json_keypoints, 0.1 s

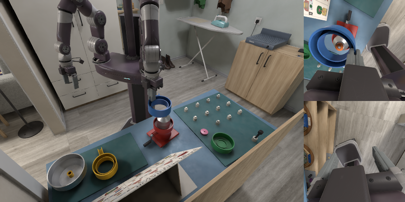R 309 -244 211, 14 -3 -99, -21 -98 0, 94. L 305 311 269, 2 0 -100, -37 -93 -1, 4. Base. Camera 843 552 740, -70 -32 -64, -40 92 -1
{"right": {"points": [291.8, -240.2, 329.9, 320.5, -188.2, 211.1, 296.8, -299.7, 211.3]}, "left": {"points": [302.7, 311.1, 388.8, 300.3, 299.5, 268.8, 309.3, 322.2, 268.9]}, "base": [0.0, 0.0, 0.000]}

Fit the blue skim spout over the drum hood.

{"right": {"points": [291.6, -239.9, 330.0, 320.5, -188.1, 211.1, 296.8, -299.6, 211.4]}, "left": {"points": [279.2, 322.4, 352.4, 276.1, 313.2, 232.3, 283.9, 331.6, 232.4]}, "base": [0.0, -0.1, -0.001]}
